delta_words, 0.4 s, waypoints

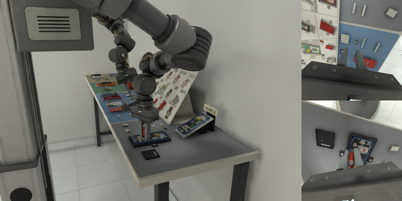R -24 391 817, 0 100 0, -74 0 68, 15. L -95 297 1141, 32 94 15, -90 35 -26, 22. Base. Camera 430, 0 29 96, 100 0 0

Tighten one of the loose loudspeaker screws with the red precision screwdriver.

R up 2 ccw 25 close 14 L right 0 B500500500
